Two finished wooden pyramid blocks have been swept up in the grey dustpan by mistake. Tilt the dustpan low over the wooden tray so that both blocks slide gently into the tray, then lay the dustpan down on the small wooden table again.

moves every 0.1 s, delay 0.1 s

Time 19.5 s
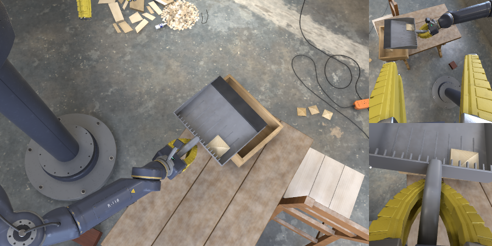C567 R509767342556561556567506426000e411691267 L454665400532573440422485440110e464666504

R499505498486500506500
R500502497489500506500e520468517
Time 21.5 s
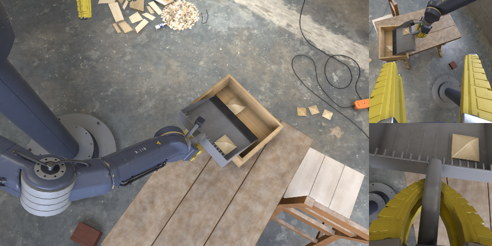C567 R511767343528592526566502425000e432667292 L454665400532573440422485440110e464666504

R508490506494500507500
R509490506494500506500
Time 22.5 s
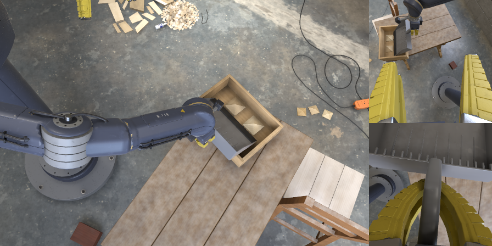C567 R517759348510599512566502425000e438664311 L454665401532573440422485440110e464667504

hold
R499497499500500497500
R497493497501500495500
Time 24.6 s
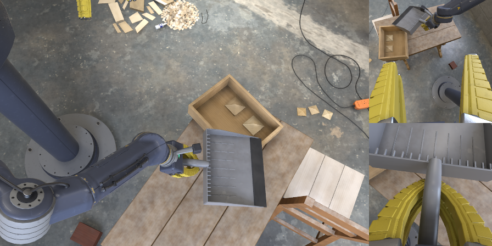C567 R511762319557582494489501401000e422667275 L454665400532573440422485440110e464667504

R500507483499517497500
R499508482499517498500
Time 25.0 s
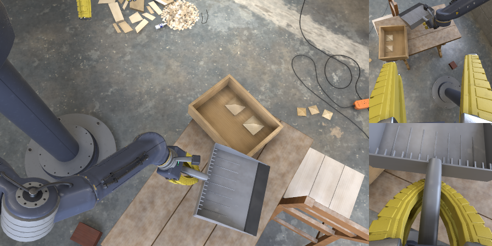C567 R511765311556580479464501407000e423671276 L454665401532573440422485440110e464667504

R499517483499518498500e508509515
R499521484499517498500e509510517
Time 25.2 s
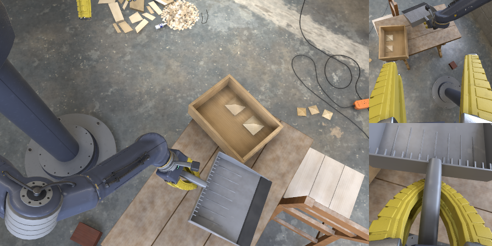C567 R510768309554580473454501411000e424673279 L454665400532573440422485440110e464666504

R500528484498515498500
R499535486498513498500
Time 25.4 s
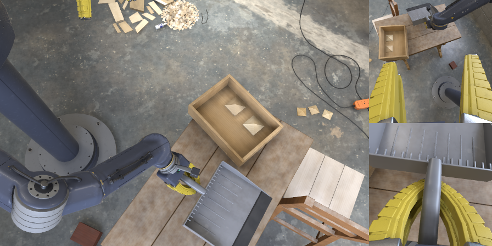C567 R510773305550579466443501418000e426677283 L454665401532573440422485440110e464666504

R499534492499508498500
R499528496499505499500
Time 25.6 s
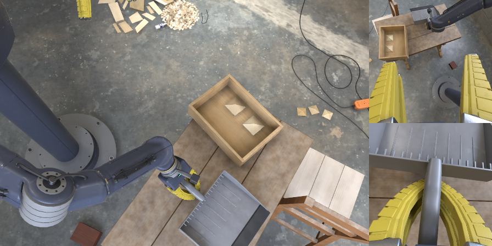C567 R510783302547579460435501424000e426684286 L454665400532573440422485440110e464666504

R500522497500503500500
R500519498501502501500
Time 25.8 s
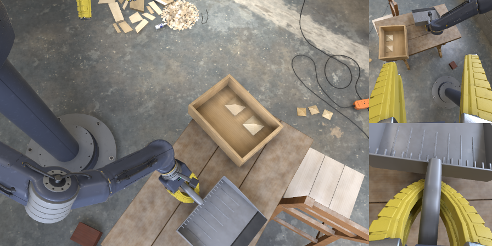C567 R510787301546579459433501426000e426689288 L454665400532573440422485440110e464666504

R499516498501502501500
R499515498501502501500
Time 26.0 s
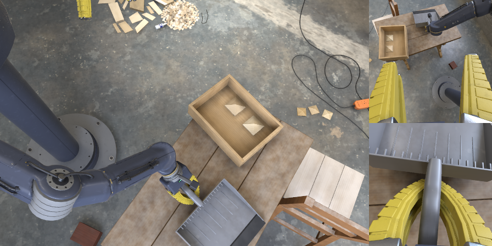C567 R510791301544580460432501427000e426692289 L454665400532573440422485440110e464666504

R500510499502501502500
R500507500502501504540
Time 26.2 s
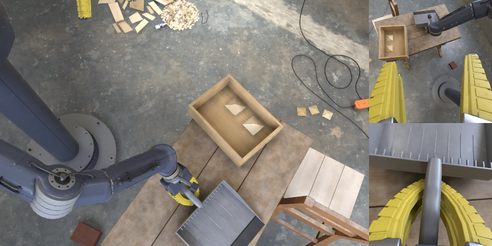C567 R510795300542581460431501428000e426694290 L454665401532573440422485440110e464666504

R500503500502500503540
R500501501501500501540
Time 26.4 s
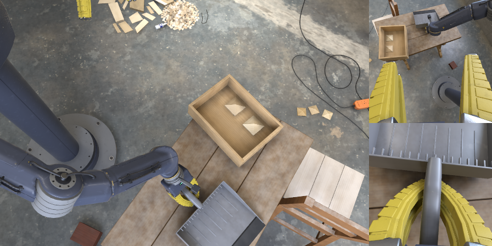C567 R510795300540583461431500428000e426694291 L454665400532573440422485440110e464667504

R500500499500500500540
R500500500500500500540
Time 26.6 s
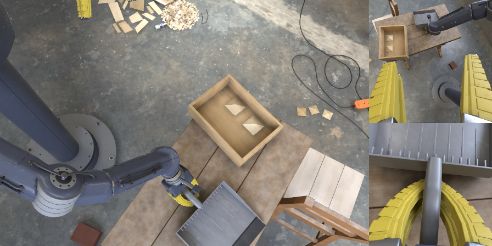C567 R510796300540583461431500428018e426695291 L454665400532573440422485440110e464667504

R500499500500500500531
hold
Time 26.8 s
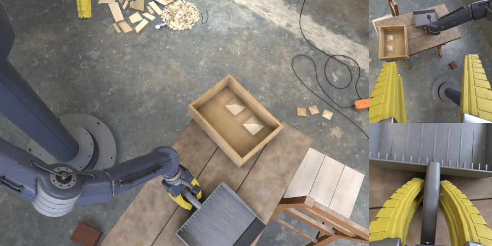C567 R510795300540583461431500428043e426694290 L454665400532573440422485440110e464667504

hold
hold
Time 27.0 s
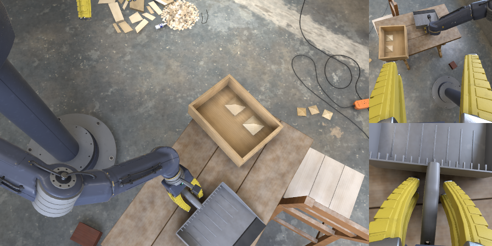C567 R510795300540583461431500428051e426694290 L454665401532573440422485440110e464667504

hold
hold
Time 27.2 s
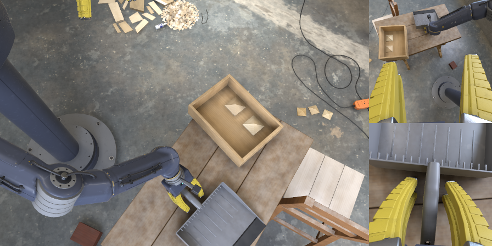C567 R510795300540583461431500428051e426694290 L454665401532573440422485440110e464667504

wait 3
R499501501
hold
hold
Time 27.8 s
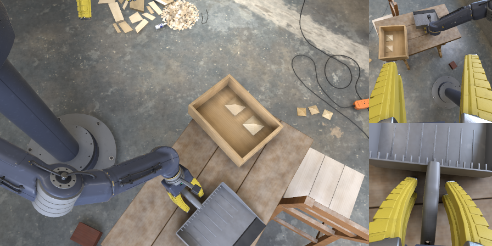C567 R510796301540583461431500428051e426695290 L454665401532573440422485440110e464667504

hold
R498495502500500500518
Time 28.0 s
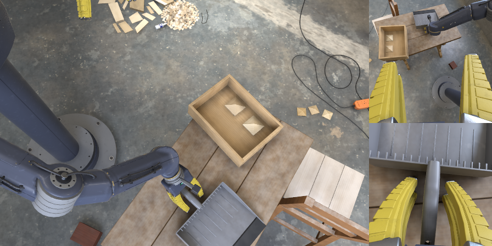C567 R510796301540583461431500428051e426695290 L454665401532573440422485440110e464667504

R495489504500500500540
R490480508500500500540
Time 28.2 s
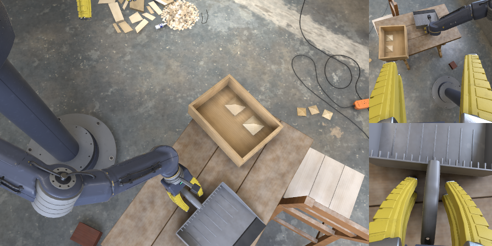C567 R508792302540583461431500428056e426692289 L454665401532573440422485440110e464667504

R486472513500500500540e503472489
R484465516500500500540e503466490
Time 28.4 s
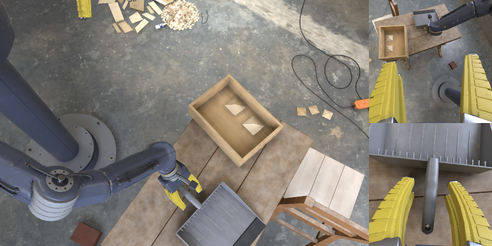C567 R505785305541583461431500428081e426687286 L454665400532573440422485440110e464667504

R482464517500500501536e502466491
R482465516e502468493
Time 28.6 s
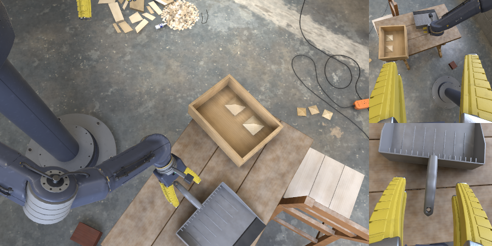C567 R502779308541583462431500427099e426679284 L454665401532573440422484440110e464667504

R484468514
R488477510
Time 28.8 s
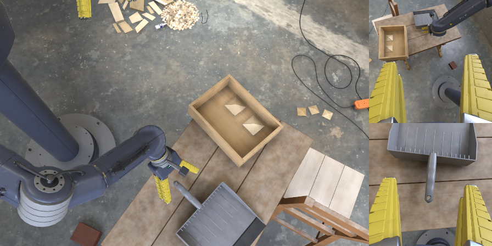C567 R498772311541583462431500427110e427673283 L454665401532573440422484440110e464667504

R493486506
R497494503
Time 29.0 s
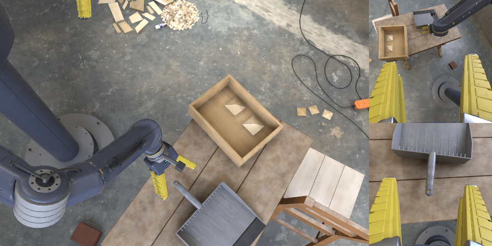C567 R497769313541583461431500428110e426670282 L454665400532573440422484440110e464667504

hold
hold
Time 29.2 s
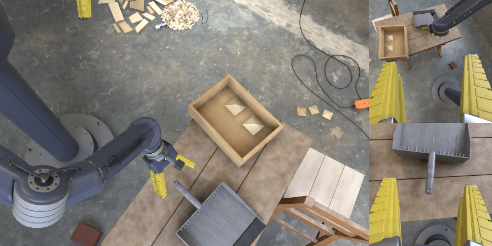C567 R497768313540583461431500428110e427670282 L454665401532573440422485440110e464667504

hold
hold
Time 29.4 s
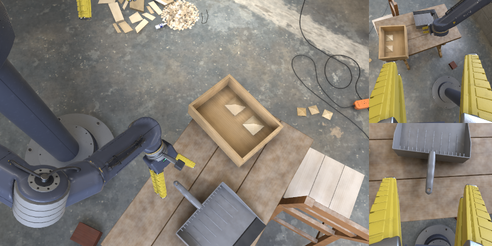C567 R497769313540583461431500428110e427670283 L454665401532573440422485440110e464667504

hold
hold
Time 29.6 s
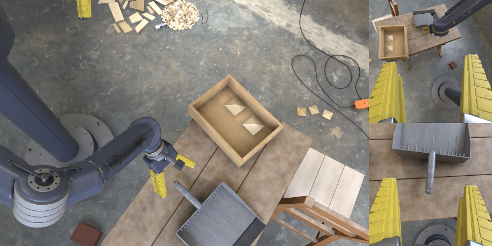C567 R497769313540583461431500428110e427670283 L454665401532573440422485440110e464667504

hold
hold
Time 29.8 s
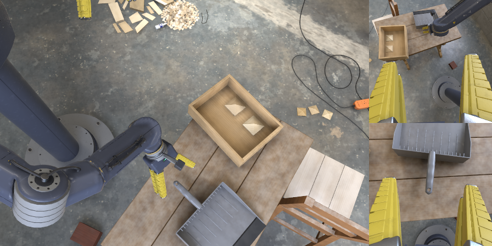C567 R497769313540583461431500428110e427670283 L454665401532573440422485440110e464667504

hold
hold
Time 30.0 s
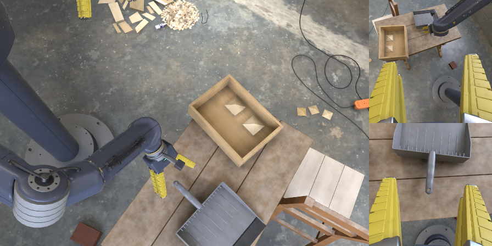C567 R497769313540583461431500428110e427670283 L454665401532573440422485440110e464667504

done
